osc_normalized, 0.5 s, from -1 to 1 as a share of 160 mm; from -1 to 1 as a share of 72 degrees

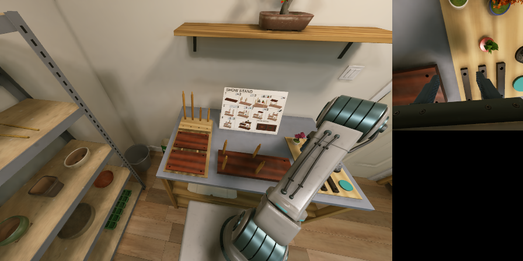R 503 -392 125, -3 2 -100, -10 -100 -2, 68. Base. Camera 3 162 721, 68 10 -73, 15 -99 0

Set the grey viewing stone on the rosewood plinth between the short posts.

[-0.055, -0.796, -0.154, -0.014, -0.071, -0.043, -0.24, 0.000, 0.000, 0.000]
